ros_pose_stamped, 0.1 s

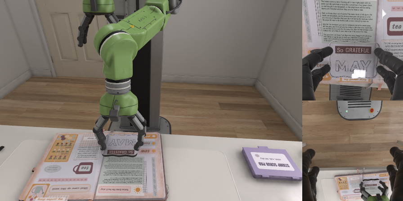R 309 -74 979, 0 0 -100, 0 100 0, 126, tips 18 -74 147, 18 74 147, -18 74 147, -18 -74 147. L 582 28 791, 17 1 -99, 6 -100 0, 72, tips 18 45 148, 18 -43 147, -18 -50 147, -18 54 146. Camera 936 123 1165, -83 -4 -55, -6 100 2
right_pose: {position: {x: 0.3091, y: -0.0741, z: 0.9787}, orientation: {x: 0.000, y: -1.000, z: 0.000, w: 0.001}}
right_gripper: {position: 0.1261}
right_thumb: {thumb_x: 0.0184, thumb_y: -0.0738, thumb_z: 0.1467}
right_index: {index_x: 0.0184, index_y: 0.0736, index_z: 0.1467}
right_middle: {middle_x: -0.0184, middle_y: 0.0736, middle_z: 0.1467}
right_ring: {ring_x: -0.0184, ring_y: -0.0736, ring_z: 0.1467}
left_pose: {position: {x: 0.5817, y: 0.0281, z: 0.7909}, orientation: {x: -0.996, y: -0.031, z: -0.085, w: 0.003}}
left_gripper: {position: 0.0720}
left_thumb: {thumb_x: 0.0184, thumb_y: 0.0454, thumb_z: 0.1477}
left_index: {index_x: 0.0184, index_y: -0.0426, index_z: 0.1474}
left_middle: {middle_x: -0.0184, middle_y: -0.0498, middle_z: 0.1469}
left_ring: {ring_x: -0.0184, ring_y: 0.0543, ring_z: 0.1464}

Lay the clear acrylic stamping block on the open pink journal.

right_pose: {position: {x: 0.3094, y: -0.0741, z: 0.9786}, orientation: {x: 0.000, y: -1.000, z: 0.000, w: 0.000}}
left_pose: {position: {x: 0.5822, y: 0.0286, z: 0.7881}, orientation: {x: -0.996, y: -0.031, z: -0.085, w: 0.003}}
left_gripper: {position: 0.0574}
left_thumb: {thumb_x: 0.0184, thumb_y: 0.0400, thumb_z: 0.1476}
left_index: {index_x: 0.0184, index_y: -0.0253, index_z: 0.1453}
left_middle: {middle_x: -0.0184, middle_y: -0.0256, middle_z: 0.1449}
left_ring: {ring_x: -0.0184, ring_y: 0.0248, ring_z: 0.1444}
